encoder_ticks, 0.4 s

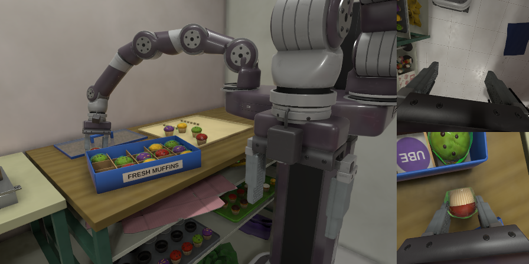R joints 56 71 11 53 21 45 33, 406 -600 27, 23 12 -97, 95 -26 19, 51. L joints -2 30 15 98 0 36 2, 466 174 172, 0 0 -100, 0 100 0, 94. Torso joints 749. Base. Camera 747 283 358, -68 -67 -28, -70 72 -2
2686,2854,2175,2654,2290,2562,2426,51,2027,2394,2223,3167,2047,2456,2069,94,749,0,0,2048

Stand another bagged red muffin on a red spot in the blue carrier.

2682,2808,2185,2688,2270,2556,2410,48,2027,2394,2223,3168,2048,2456,2069,94,749,0,0,2048
